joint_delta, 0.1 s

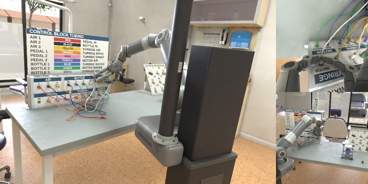R joints 19 48 33 68 -20 59 -120, 819 95 979, 31 36 -88, -34 91 25, 5, tips 0 -17 158, 30 126 156, 0 12 160, -30 121 160. Torso joints 692. Base. Camera -573 539 1283, 87 -44 -24, -43 -90 10

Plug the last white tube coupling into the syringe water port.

R476517487462491514520495t500516490i500500500m500475483r500509491 B500500500
